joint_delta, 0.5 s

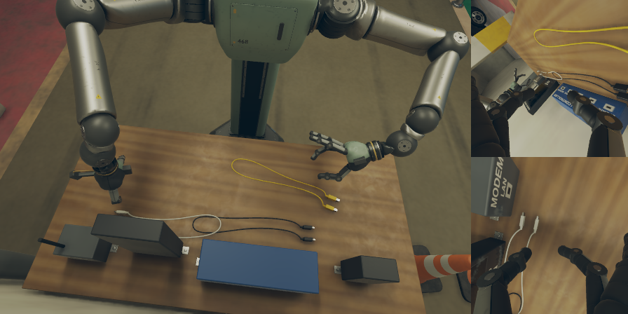R joints 117 37 -136 78 -70 18 -74, 622 -402 954, 5 -17 -98, -94 -35 2, 40, tips 0 -37 145, 23 102 129, 0 21 147, -23 102 129. L joints 67 81 -76 111 -38 37 8, 490 230 990, 15 -86 -49, 63 47 -62, 49, tips 0 37 145, 23 -102 129, 0 -30 147, -23 -102 129. Torso joints 712. Base. Camera 876 -22 1724, -47 -2 -88, -10 99 2

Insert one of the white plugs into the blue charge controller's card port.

R345444578285507476333463t500525495i500498502m500476491r500498502 L500502500502501500500494t500495500i500500499m500500499r500500499 B500500500
